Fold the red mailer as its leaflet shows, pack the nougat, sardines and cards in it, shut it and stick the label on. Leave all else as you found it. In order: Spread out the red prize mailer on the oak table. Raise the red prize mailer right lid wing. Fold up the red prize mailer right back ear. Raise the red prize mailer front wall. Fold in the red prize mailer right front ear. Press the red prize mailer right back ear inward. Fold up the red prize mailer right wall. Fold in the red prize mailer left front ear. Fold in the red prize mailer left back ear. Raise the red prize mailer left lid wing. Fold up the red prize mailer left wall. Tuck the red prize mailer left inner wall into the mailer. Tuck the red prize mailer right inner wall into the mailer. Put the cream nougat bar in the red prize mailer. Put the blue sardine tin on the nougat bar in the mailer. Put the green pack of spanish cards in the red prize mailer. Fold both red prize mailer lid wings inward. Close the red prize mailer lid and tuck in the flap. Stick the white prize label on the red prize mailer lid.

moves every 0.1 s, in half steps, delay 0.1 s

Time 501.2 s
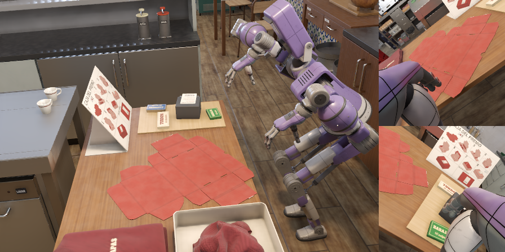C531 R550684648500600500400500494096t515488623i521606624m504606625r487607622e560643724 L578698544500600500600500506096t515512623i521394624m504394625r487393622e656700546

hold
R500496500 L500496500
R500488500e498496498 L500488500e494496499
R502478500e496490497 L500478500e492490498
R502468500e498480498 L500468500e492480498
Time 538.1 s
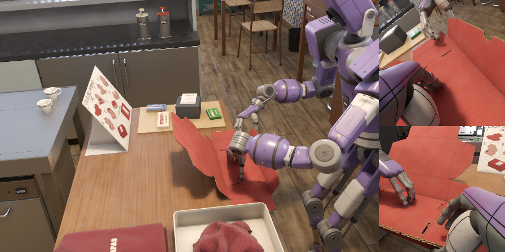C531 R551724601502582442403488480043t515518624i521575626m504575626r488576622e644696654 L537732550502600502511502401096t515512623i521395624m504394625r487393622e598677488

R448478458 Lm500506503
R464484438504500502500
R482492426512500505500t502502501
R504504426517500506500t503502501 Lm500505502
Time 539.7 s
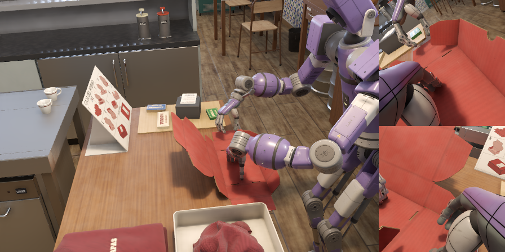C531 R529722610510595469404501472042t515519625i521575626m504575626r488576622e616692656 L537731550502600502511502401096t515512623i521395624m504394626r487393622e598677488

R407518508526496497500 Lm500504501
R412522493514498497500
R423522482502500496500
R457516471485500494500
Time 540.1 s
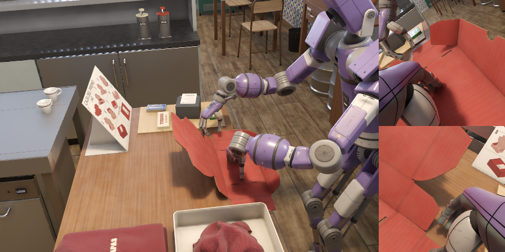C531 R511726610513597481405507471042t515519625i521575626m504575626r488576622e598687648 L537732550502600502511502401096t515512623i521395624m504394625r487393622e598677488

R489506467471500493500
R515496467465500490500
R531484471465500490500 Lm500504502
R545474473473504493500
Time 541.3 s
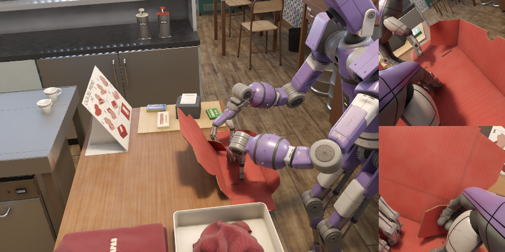C531 R525722581508595469400507495041t515518625i521575625m504575626r488576622e608697633 L537731550502600502512502401096t515512623i521395624m504394626r487393622e598677488

R488518465512512501500e483498470
R492512481
R494506495
hold
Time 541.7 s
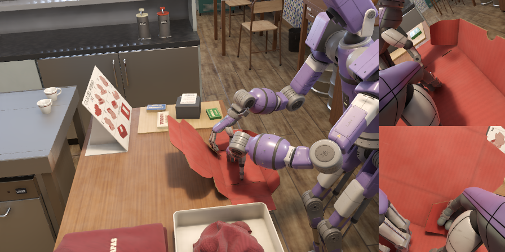C531 R523724577506596474400506501041t515518625i521574625m504575626r488576622e605697629 L537732550502600502512502401096t515512623i521395624m504394625r487393622e598677488

R498502500i500501500
hold
Ri500502500
R498502500
R496504500
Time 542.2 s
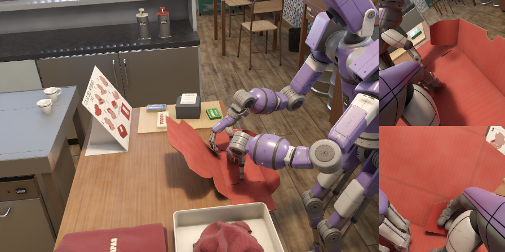C531 R523724576506596474400506501041t515518625i521575625m504575626r488576622e605697629 L537732550502600502512502401096t515512623i521395624m504393625r487393622e598677488

hold
hold
hold
R506496543491490507500
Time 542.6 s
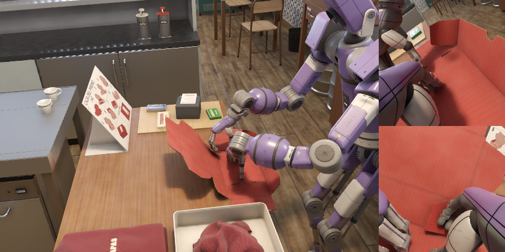C531 R523725576506596474400506501042t515518625i521575625m504575626r488576622e605697629 L537732550502600502512502401096t515512623i521395624m504393625r487393622e598677488

R513488584480480514500
R517484608476474520500 Lm501504502
R518484600478476520500 Lm501505502
R522488593482482522500i500499500
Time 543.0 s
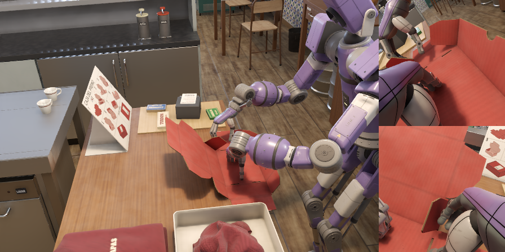C531 R526721595499592461401493485042t515518625i521576625m504575626r488576622e616695650 L537732550502600502512502401096t515512623i521395624m504394625r487393622e598677488

R532492578485488525500
R547498565493496529500
R559502554501504532500
R568506543504510535500
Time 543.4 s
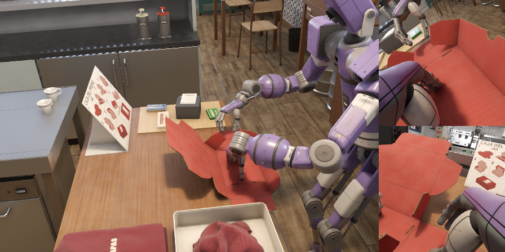C531 R535720609482588455406471482042t515518625i521575625m504575626r488576622e635691663 L536732550502600502512502401096t515512623i521395624m504394625r487393622e598677488

R568508537504514535500 Lm500504501
R573512536506516535500
R569514533506516537500
R564522527506514537500 Lm500504502
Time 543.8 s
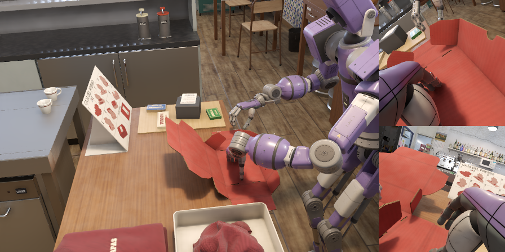C531 R549721617455581462415448490042t515518625i521575625m504575626r488576622e660688662 L537732550502600502512502401096t515512623i521395624m504393625r487393622e598677488

R558532522506514537500
R555544516506512537500
R549548509506512537500
R542554504506512537500
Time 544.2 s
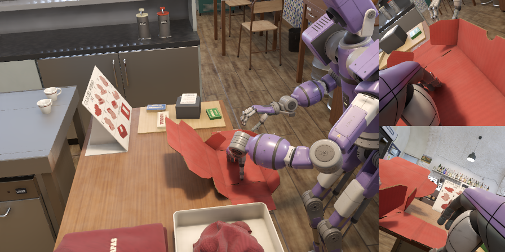C531 R559729622432567471431428494042t515518625i521575625m504575626r488576622e672684659 L537732550502600502512502401096t515512623i521395624m504393625r487393622e598677488

R536564502504514539500
R518576500502516536500
R500582496500518534500 Lm501505502
R473564491499514524500
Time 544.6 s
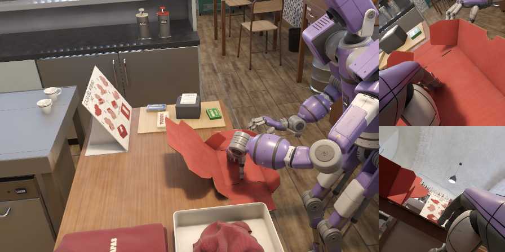C531 R563743622414547481452412499042t515518625i521575625m504575626r488576622e667693648 L537732550502600502512502401096t515512623i521395624m504393625r487393622e598677488

R453544491501510514500 Lm501505503
R442514494502506504500
R442488496500504498500
R462456502501502490500 Lm500505502
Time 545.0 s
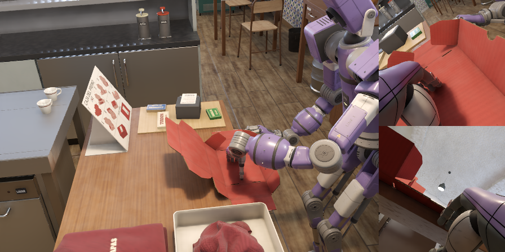C531 R553747620410541486458409501042t515518625i521575625m504575626r488576622e657699641 L536731550502600502512502401096t515512623i521395624m504394626r487393622e598677488

R483428506502500482500
R497418508501494476500m501500500
R497418506497488472500 Lm500505501
R495420493495486467500
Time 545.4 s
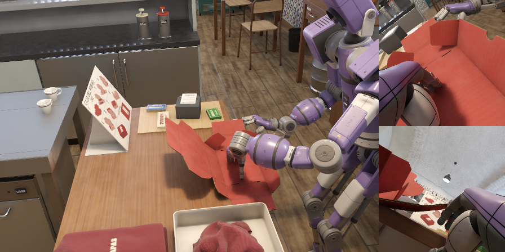C531 R551731622419555483444417499041t515518625i521574625m504575626r488576622e667693648 L537731550502600502512502401096t515512623i521395624m504393626r487393622e598677488

R496426477496488463500i500501500
R493434469496488463500
R494440465494488461500i500502500 Lm501505502
R490452461492490463500m499500500
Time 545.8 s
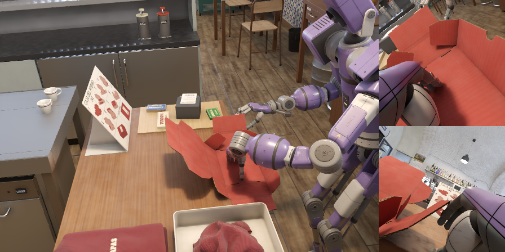C531 R551718616438574474424435496041t515518625i521575625m505575626r488576622e671693644 L537732550502600502512502401096t515512623i521395624m503393625r487393622e598677488

R486460456488490463500
R485468454488490463500e441530484
R485470454488490461500e426528496
R481476452490490461500e412526495 Lm502505502
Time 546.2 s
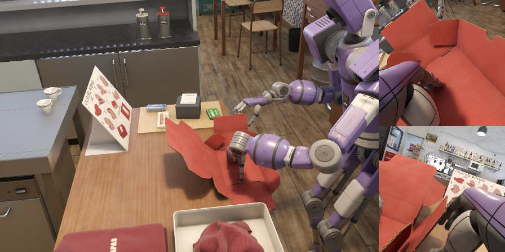C531 R549710606461585463410457495042t515518625i521575625m504575626r488576622e660699638 L537732550502600502512502401096t515512623i521395624m503393625r487393622e598677488

R477482447492488461500
R472490443496484463500 Lm502506502
R470500441500482464500i501501500
R468510436504478466500
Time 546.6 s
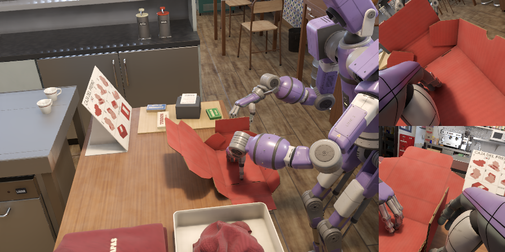C531 R545708594489590458403482487041t515518625i521575625m504575626r488576622e638703637 L536732550502600502512502401096t515512623i521395624m504393625r487393622e598676488

R469518434505476470500
R476524445506480479500
R483524454507488487500
R488524461507492491500i500503501e465496488
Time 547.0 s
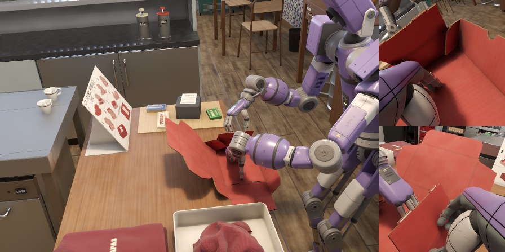C531 R540712583510592462404499473040t515518625i521572624m504575626r488576622e621701633 L536732550502600502512502401096t515512623i521395624m504393625r487393622e598676488

R489524467507496493500i500505502e470494503 Lm501506502
R492518477i500508502e481494506
Ri500507501
Ri501508501m501504501
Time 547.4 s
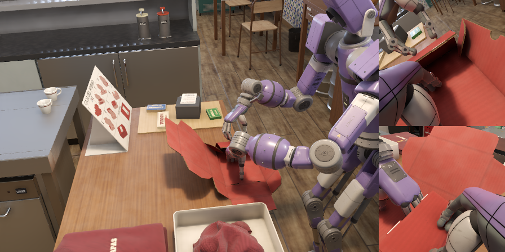C531 R539714579513593465404503471038t515518625i521572625m503572624r488576622e616700634 L536732550502600502512502401096t515512623i521395624m504394625r487393622e598677488

Ri501508501m501505501
R500504500500498498500t500499500i501509501m501506502r500501500
R499474524506494499500t500498500i501511501m500508502r500502500
R497438552512488499500t500499500i500510500m500506501r500501500
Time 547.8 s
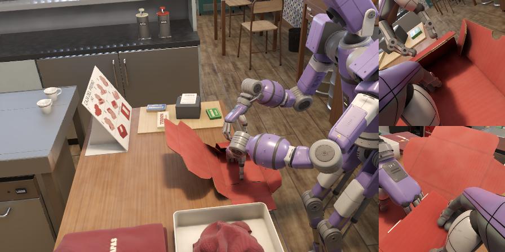C531 R539712580514593467405504470045t515518625i522578626m504577626r488576622e615700635 L536732550502600502512502401096t515512623i521395624m504393625r487393622e598677488

R490416571516484500500t500496500i500510499m500505500r500504500
R488412573520480500500t500497500i500505499m500501499
R486424561522478502500t500493500i500508499m500504499r500507500
R482438540523478506500t500496500i500498500m500501500r500504500
